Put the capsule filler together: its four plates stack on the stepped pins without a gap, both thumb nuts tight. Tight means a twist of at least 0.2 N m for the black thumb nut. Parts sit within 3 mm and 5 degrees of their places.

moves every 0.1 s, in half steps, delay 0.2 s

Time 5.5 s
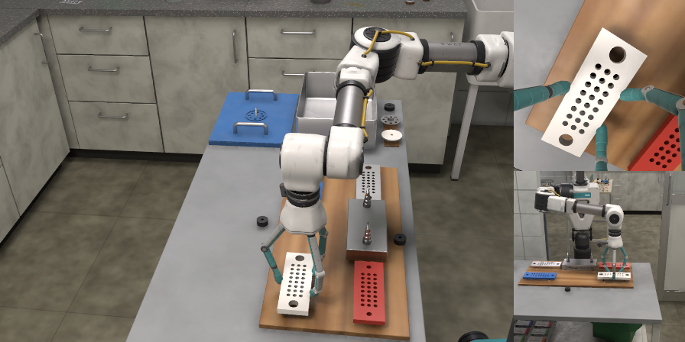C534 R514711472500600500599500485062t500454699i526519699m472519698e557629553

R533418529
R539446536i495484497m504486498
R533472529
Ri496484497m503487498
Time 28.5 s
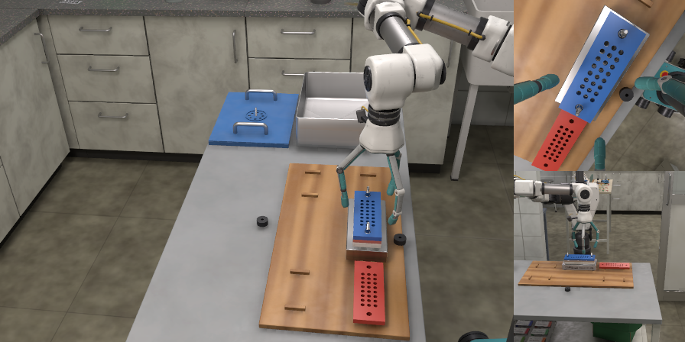C534 R554692503500600500599500485104t500438700i549529699m451529699e568613593

R486512362t500501500
R485528371e477520380
R489548392e482528400
R492564420
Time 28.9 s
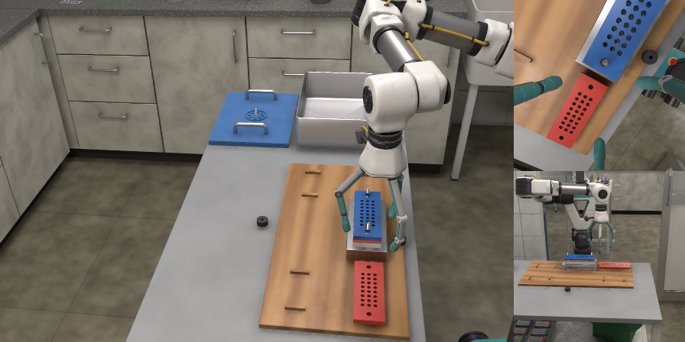C534 R551692482501600501599499485102t500442699i549529699m451529699e562613572

R496562452
R499554474
R500534488
hold
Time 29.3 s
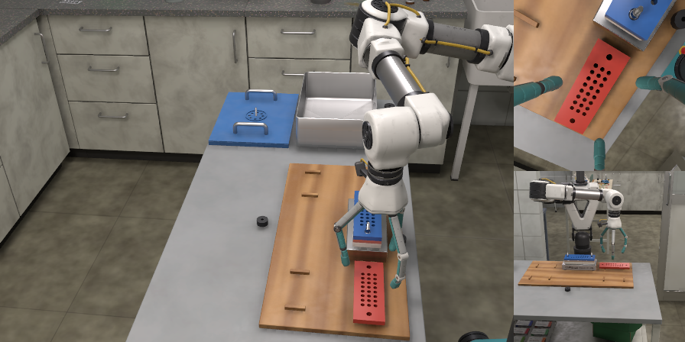C534 R549701468501600501599499485102t500442699i549529699m451529699e559618558

hold
hold
hold
R502520500t500503500i497498500m503498500
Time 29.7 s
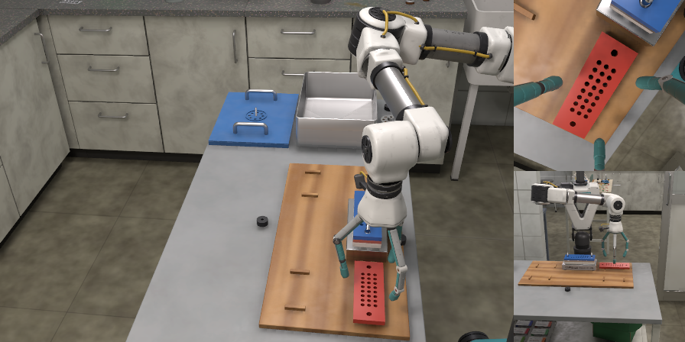C534 R549705467500600500599500485102t500442699i549529699m451529699e559620557

R502540500t500505500i495497500m505497500
R502552500500498500500t500505500
R502550498t500505500i496497500m505497500
R504536497t500505500i496497500m504497500e496520501
